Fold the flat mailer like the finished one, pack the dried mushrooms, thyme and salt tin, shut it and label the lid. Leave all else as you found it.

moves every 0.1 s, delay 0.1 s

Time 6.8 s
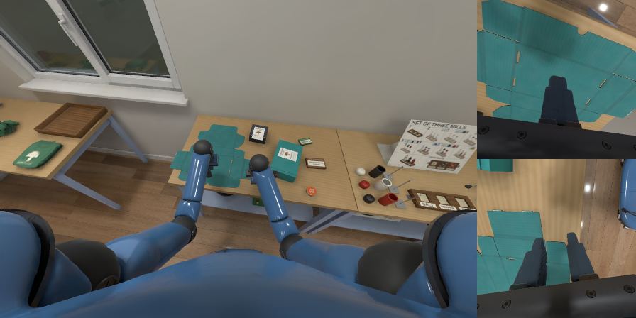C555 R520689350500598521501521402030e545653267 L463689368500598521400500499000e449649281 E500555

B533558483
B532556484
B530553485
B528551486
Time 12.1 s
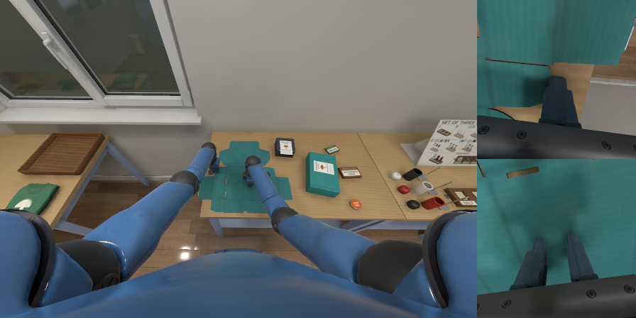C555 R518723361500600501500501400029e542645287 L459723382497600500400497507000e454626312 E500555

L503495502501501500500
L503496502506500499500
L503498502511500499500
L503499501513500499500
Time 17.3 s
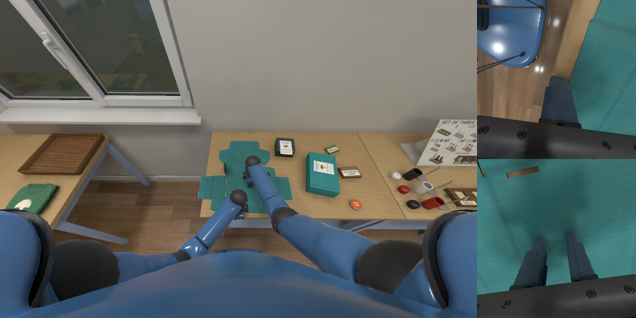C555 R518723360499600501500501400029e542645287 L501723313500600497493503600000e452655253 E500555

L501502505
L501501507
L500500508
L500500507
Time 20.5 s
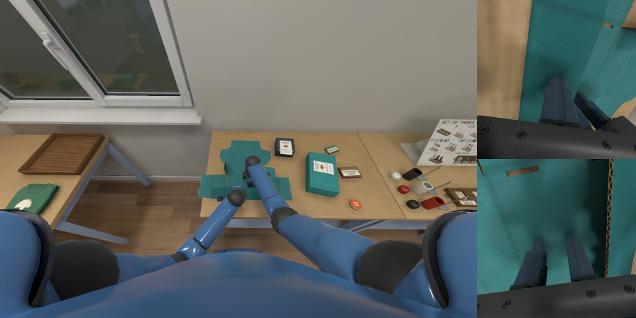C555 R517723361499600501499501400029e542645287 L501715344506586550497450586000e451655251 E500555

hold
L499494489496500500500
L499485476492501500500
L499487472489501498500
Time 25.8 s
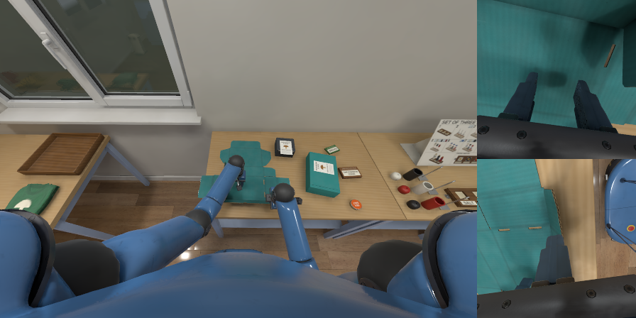C555 R545698319500597524500524403000e558652224 L498720355500600499400500500050e465644285 E500555

R514531482504500500500 L500510499
R507541499505500500500 L499508497
R503540517505500499500 L499510496
R502532532504500499500 L498512495
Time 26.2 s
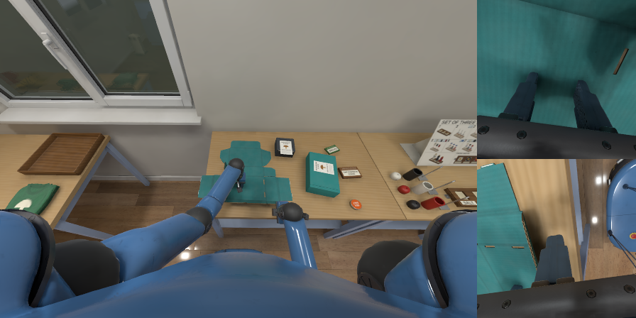C555 R551713315500595531500531405000e557650219 L498723357500600501400500500050e466644286 E500555

R503520542503500500500
R504509544500500501500
R499496541496500504500
R491487538492500507500
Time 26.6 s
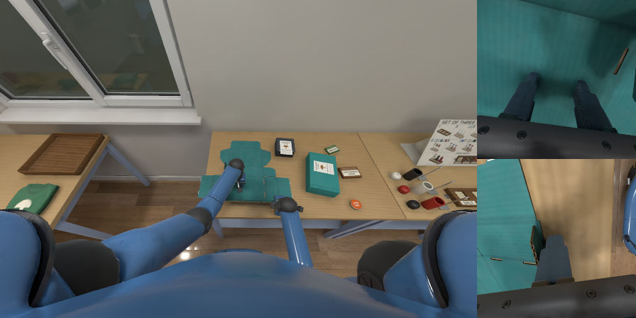C555 R552720332499594533499533406000e555654236 L498723356500600501400500500050e465644286 E500555

R479485532489499509500
R468487525488499509500
R461494513488499505500
R458500501489499502500
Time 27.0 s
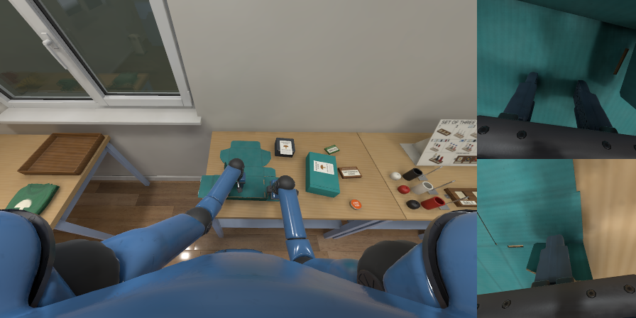C555 R541714344487598518497517402000e554655255 L498723356500600501400500500050e465644286 E500555

R462508487493499501500
R471512478
R485509484
R498502497
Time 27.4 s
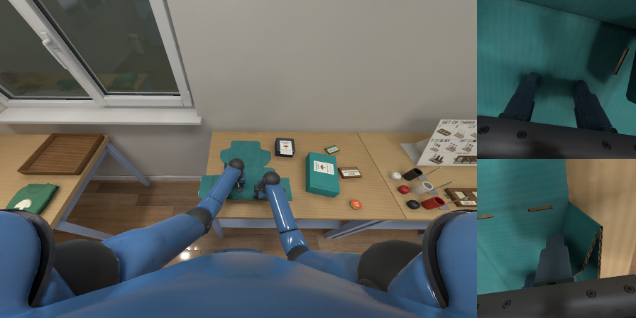C555 R527717337486599509498509400000e553655254 L498723356500600501400500500050e466644286 E500555

R514495514
R528487524
R535480514
R535476498
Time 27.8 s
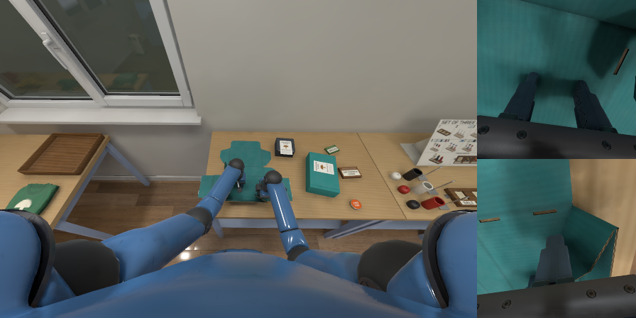C555 R534713343486599509498509400000e554654258 L498723356500600501400500500050e466644286 E500555

R523469485
R509465480499500499500
R498483488497500494500
R491505500495499491500
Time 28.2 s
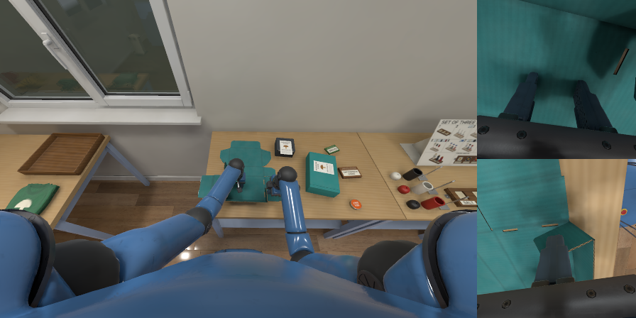C555 R542700336487599509498509400000e554655253 L498723357500600501400500500050e465644286 E500555

R492513514495499492500
R497509524498500494500
R501500525499500496500
R505489524500503497500
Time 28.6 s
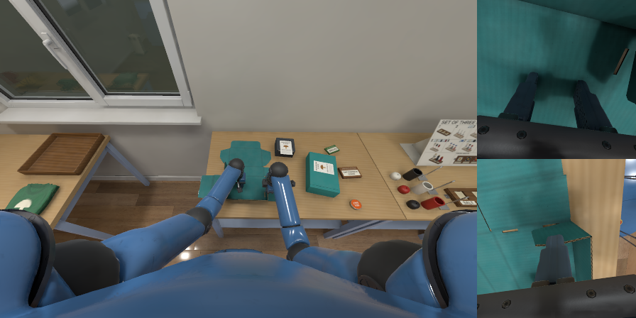C555 R540704342498600504500504400000e553654263 L498723356500600501400500500050e466644286 E500555

R510488526500514499500
R514495528500526500500
R516501530500532500500
R518503530500533500500
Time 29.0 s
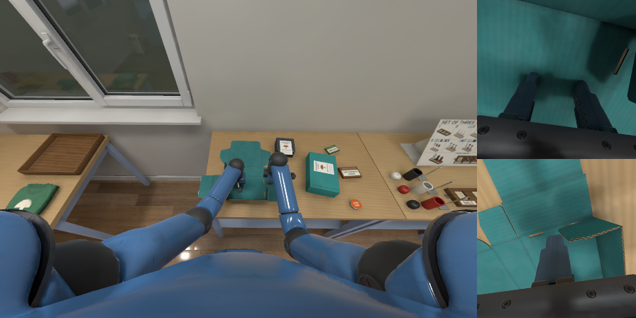C555 R545700354501600504473504404000e553651275 L498723356500600501400500500050e466644286 E500555

R519505528500532500500
R519508527500532500500
R519510526500532500500
R518512526500532500500
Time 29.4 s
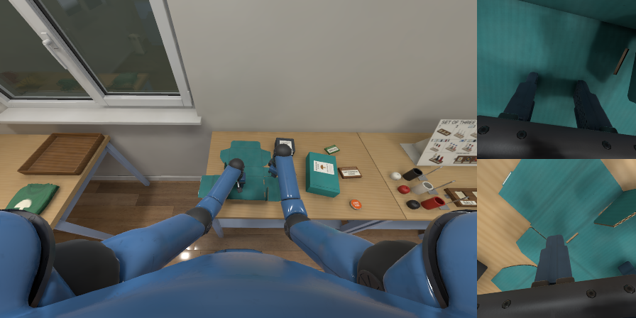C555 R553703366502600502430503429000e554646286 L498723356500600501400500500050e466644286 E500555

R515515526500532500500
R513518526500532499500
R511520525501533499500
R508520522501530500500
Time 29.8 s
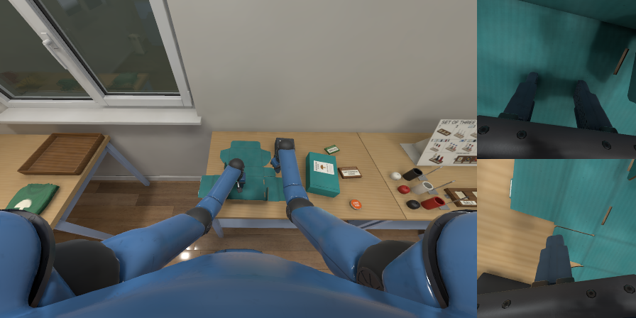C555 R559710377503600501404504471000e556638299 L498723356500600501400500500050e465644286 E500555

R504513513500518500500
R501505505500506500500
hold
hold
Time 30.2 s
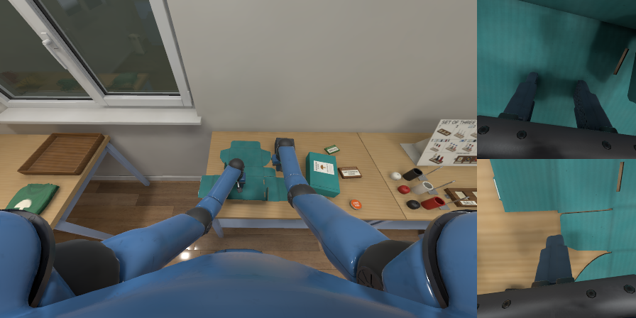C555 R561714381504600500400504493000e557635304 L498723356500600501400500500050e466644286 E500555

R500500501500500500500
hold
R503509501500501500500
R507522499500502500500
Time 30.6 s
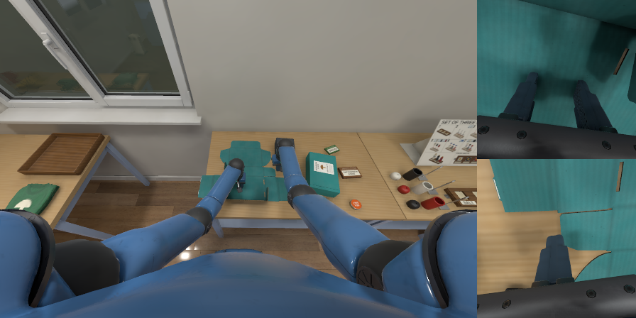C555 R561714381504600501400504494000e557635304 L498723356500600501400500500050e466644286 E500555

R508525498
R504519500500501500500
R499510501
R497504501
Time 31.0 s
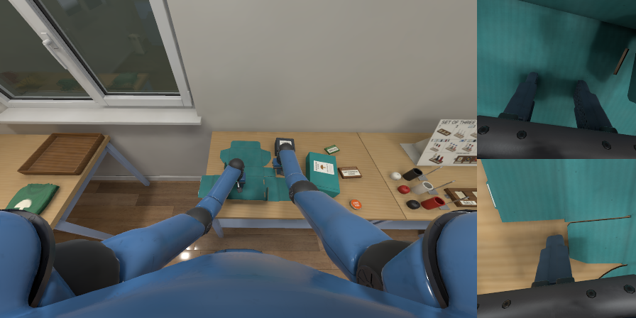C555 R563723381503600501400504496000e558632308 L498723356500600501400500500050e465644286 E500555

R496502501
R495501501
R495501501
R497500501
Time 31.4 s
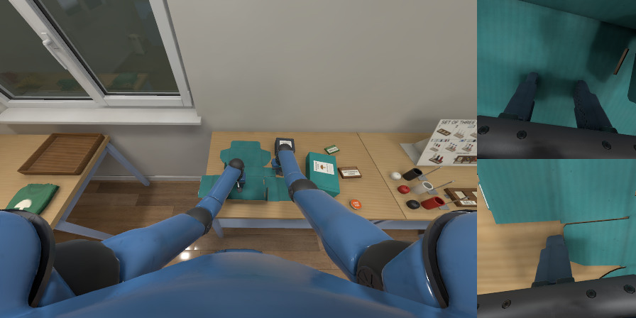C555 R562723381504600501400504496000e557632308 L498723356500600501400500500050e465644286 E500555

R497498501
R497496501
R497496501503500501500
R497497501508500501500
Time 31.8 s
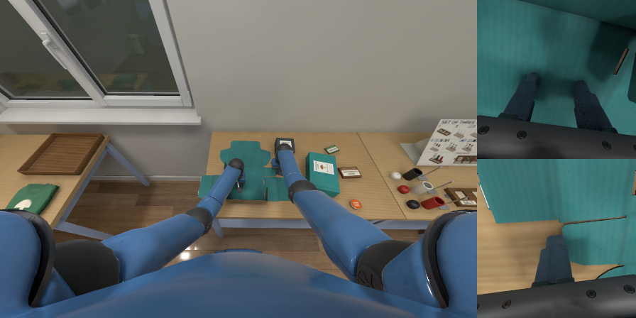C555 R562722381504600501400504496000e557634305 L498723356500600501400500500050e465644286 E500555

R497498501512499501500
R496499502514499501500
R496499501510504501500
R496499500505511501500
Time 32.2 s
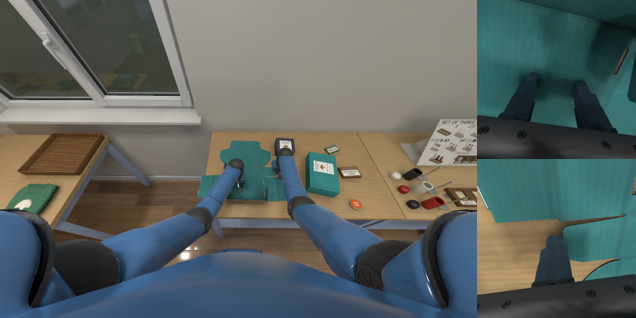C555 R561721381504598519400504498000e556643292 L498723356500600501400500500050e465644286 E500555

R496498500501512501500
R496495500
R494491501
R491488501
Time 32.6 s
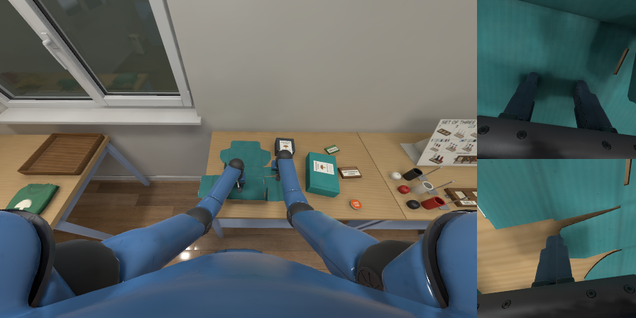C555 R561719380506598521401504510000e556644290 L498723356500600501400500500050e465644286 E500555

R486484502499498502500
R478481502498496504500
R471483502497496504500
R466490503497496503500
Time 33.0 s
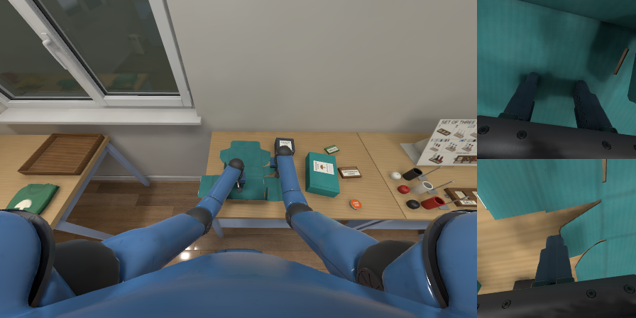C555 R555710381503598519400502507000e554644291 L497723357500600501400500500050e465644286 E500555

R464499503497497502500
R466502503497498501500
R468507503
R471514503499500500500
